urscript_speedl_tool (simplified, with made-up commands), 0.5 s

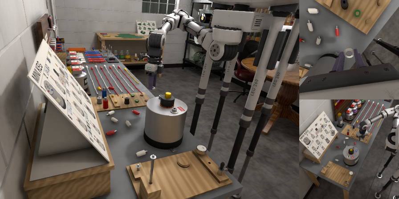R 40 360 909, 0 100 0, 41 0 91, 30. Base. Camera 518, 3 43 90, 100 -7 0

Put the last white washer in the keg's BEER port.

speedl(in_tool([-0.131, -0.160, -0.072, 0.00, 0.00, 0.53]), a=5)
rq_move(194)
set_base([0.000, 0.000, 0.000])
